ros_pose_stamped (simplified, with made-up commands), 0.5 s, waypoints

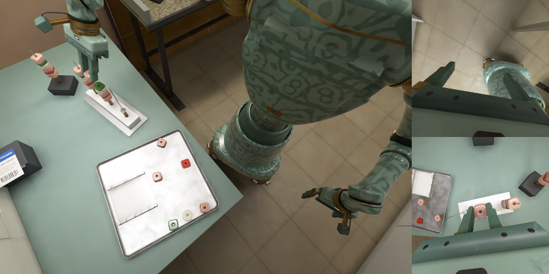R 442 -517 954, 44 -4 -90, -9 -100 0, 27. L 304 323 674, 0 0 -100, 0 -100 0, 110. Base. Camera 606 -28 1413, -37 -19 -91, -54 84 5
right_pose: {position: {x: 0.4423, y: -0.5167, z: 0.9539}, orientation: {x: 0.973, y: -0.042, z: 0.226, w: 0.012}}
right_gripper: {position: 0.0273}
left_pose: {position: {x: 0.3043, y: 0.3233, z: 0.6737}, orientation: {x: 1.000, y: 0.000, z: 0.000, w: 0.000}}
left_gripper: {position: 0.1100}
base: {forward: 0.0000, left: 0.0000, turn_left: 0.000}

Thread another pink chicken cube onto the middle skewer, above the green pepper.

right_pose: {position: {x: 0.4419, y: -0.5176, z: 0.9055}, orientation: {x: 0.974, y: -0.042, z: 0.222, w: 0.011}}
right_gripper: {position: 0.0196}
left_pose: {position: {x: 0.3049, y: 0.3227, z: 0.6736}, orientation: {x: 1.000, y: 0.000, z: 0.000, w: 0.000}}
